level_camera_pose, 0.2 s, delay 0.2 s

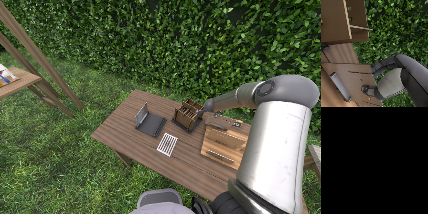R 361 546 419, 44 88 -17, 43 -5 90, 25, tips 12 20 104, 20 58 105, 5 58 105, -9 34 55. Base. Camera 1497, 0 75 66, 100 0 0
R590637355544588483543495590025t500500500i500500500m500500500r500500500 B500500500

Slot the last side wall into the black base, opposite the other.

R595637352517598500542492590025
